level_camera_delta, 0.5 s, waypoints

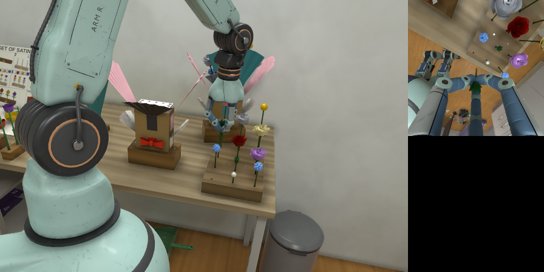R 77 381 761, -1 100 1, 98 1 -19, 0, tips 0 -9 144, 7 4 143, -5 3 143. Base. Camera 570, 3 47 88, 100 -7 0

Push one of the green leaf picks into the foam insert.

R478390496503501504500t500506497i493495496m506496496
